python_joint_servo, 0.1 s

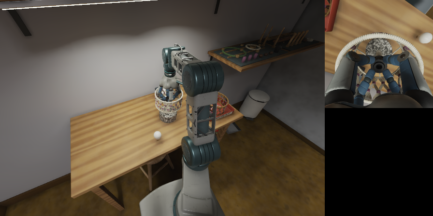R joints 26 -23 13 93 0 73 -82, 590 -88 174, 0 0 -100, 17 99 0, 35, tips 0 -27 156, 27 0 157, 0 27 156, -27 0 156. Torso joints 524. Base. Head -18 45. Camera 17 138 699, 67 -22 -71, -31 -95 0
arm.servo_j([0.451, -0.408, 0.234, 1.626, -0.007, 1.280, -1.437])
arm.gripper.move(0.035)
arm.move_thumb(0.000, -0.027, 0.156)
arm.move_index(0.027, 0.000, 0.157)
arm.move_middle(0.000, 0.027, 0.156)
arm.move_ring(-0.027, 0.000, 0.156)
torso.move(0.524)
base.move(0.000, 0.000, 0.000)
head.move(-0.313, 0.785)

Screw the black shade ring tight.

arm.servo_j([0.388, -0.319, 0.218, 1.644, -0.005, 1.277, -0.989])
arm.gripper.move(0.020)
arm.move_thumb(0.000, -0.007, 0.146)
arm.move_index(-0.006, 0.000, 0.138)
arm.move_middle(0.000, -0.004, 0.139)
arm.move_ring(0.004, 0.000, 0.139)
